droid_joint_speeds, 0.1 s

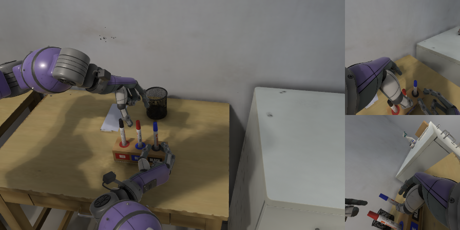R joints 105 24 -118 107 145 75 30, 561 63 839, 54 84 0, 84 -54 -6, 25, tips 15 27 124, 24 67 126, 6 66 125, -10 40 67. L joints 95 47 -52 125 42 -95 99, 549 132 928, 21 -38 -90, -86 -50 1, 50, tips 15 -2 124, 15 -90 124, 6 -43 74, -10 -40 66. Torso joints 314. Base. Camera 280 -438 1428, 43 64 -63, 83 -56 0

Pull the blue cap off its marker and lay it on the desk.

[0.00, 0.00, 0.00, 0.01, 0.00, 0.01, -0.01, 0.74, 0.000, 0.000, 0.000, 0.000, 0.000, 0.000, 0.000, 0.000, 0.000, 0.000, 0.000, 0.000, 0.33, -0.55, -0.31, -0.52, -0.09, -0.65, -0.05, 0.63, 0.006, -0.043, -0.059, 0.005, 0.046, -0.058, 0.000, 0.000, 0.000, 0.000, 0.000, 0.000, 0.000, 0.000, 0.000, 0.00]
